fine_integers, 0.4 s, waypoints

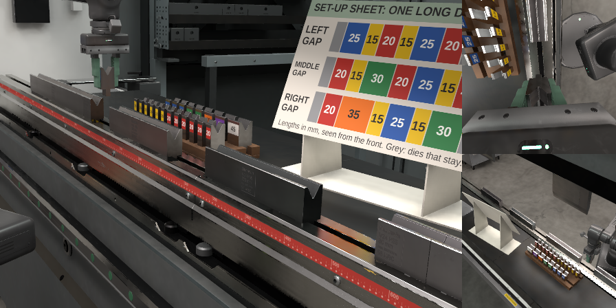R 380 -167 128, 0 0 -100, -90 44 0, 36. Base. Camera -744 -1184 339, 84 48 -25, 50 -86 3
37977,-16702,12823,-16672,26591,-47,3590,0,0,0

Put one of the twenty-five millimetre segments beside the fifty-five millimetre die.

37126,-16235,12937,-16673,26610,18,0,1,-1,0
